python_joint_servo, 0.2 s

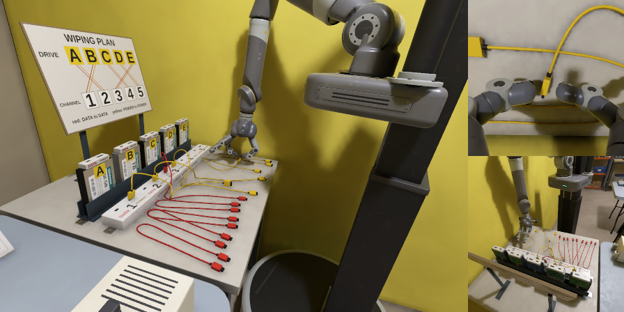R joints 12 58 2 120 10 -1 -42, 471 -58 45, 5 2 -100, 93 37 6, 21, tips 0 -23 158, 30 125 157, 0 21 160, -30 124 157. Torso joints 864. Base. Camera -53 755 454, 52 -76 -39, -80 -59 8
arm.servo_j([0.205, 1.008, 0.043, 2.099, 0.172, -0.018, -0.731])
arm.gripper.move(0.021)
arm.move_thumb(0.000, -0.023, 0.158)
arm.move_index(0.030, 0.125, 0.157)
arm.move_middle(0.000, 0.021, 0.160)
arm.move_ring(-0.030, 0.124, 0.157)
torso.move(0.864)
base.move(0.000, 0.000, 0.000)

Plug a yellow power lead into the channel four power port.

arm.servo_j([0.230, 1.026, 0.047, 2.119, 0.249, -0.067, -0.649])
arm.gripper.move(0.020)
arm.move_ring(-0.030, 0.125, 0.157)
